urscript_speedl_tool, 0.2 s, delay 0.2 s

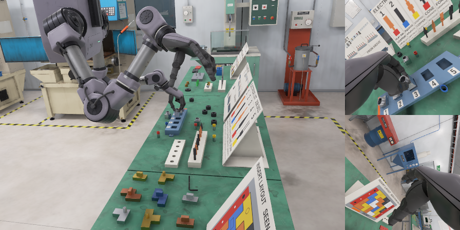R 40 197 740, 2 82 -58, 95 -19 -24, 96, tips 15 -12 123, 26 105 124, 5 106 125, -16 106 122, -40 102 103. L -6 575 1506, 1 100 0, -98 1 21, 15, tips 15 -32 123, 22 -61 125, 5 -62 125, -12 -43 56, -28 -40 51. Base. Camera 666, -2 38 93, 100 6 0

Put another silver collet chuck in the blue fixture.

speedl(in_tool([0.000, 0.000, 0.000, 0.00, 0.00, 0.00]), a=5) # right
rq_move(0) # right
set_thumb([0.000, 0.000, 0.000]) # right
set_index([0.000, 0.000, 0.000]) # right
set_middle([0.000, 0.000, 0.000]) # right
set_ring([0.000, 0.000, 0.000]) # right
set_little([0.000, 0.000, 0.000]) # right
speedl(in_tool([-0.002, 0.002, 0.019, 0.00, 0.00, 0.00]), a=5) # left
rq_move(254) # left
set_thumb([0.000, 0.000, 0.000]) # left
set_index([0.000, 0.000, 0.000]) # left
set_middle([0.000, 0.000, 0.000]) # left
set_ring([0.000, 0.000, 0.000]) # left
set_little([0.000, 0.000, 0.000]) # left
set_base([0.000, 0.000, 0.00])
